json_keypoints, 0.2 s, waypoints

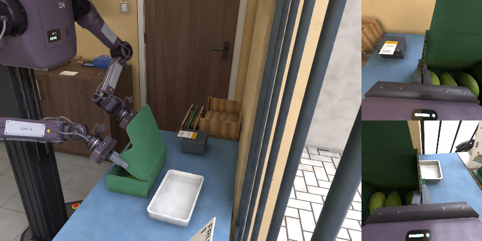R 420 -126 143, 85 2 -53, 3 -100 1, 2. L 424 118 145, 85 -3 -52, -5 -100 -1, 2. Base. Camera 788 -898 767, -18 87 -46, 97 23 4
{"right": {"points": [318.2, -127.8, 206.2, 419.7, -114.8, 142.6, 420.3, -136.7, 142.9]}, "left": {"points": [322.4, 122.3, 207.9, 423.9, 107.3, 144.9, 424.9, 129.2, 145.1]}, "base": [0.0, 0.0, 0.000]}

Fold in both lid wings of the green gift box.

{"right": {"points": [301.9, -119.0, 178.6, 411.8, -111.1, 130.1, 411.4, -131.1, 129.9]}, "left": {"points": [305.9, 114.2, 180.3, 415.7, 103.6, 132.0, 415.6, 123.9, 131.6]}, "base": [0.0, 0.1, 0.000]}
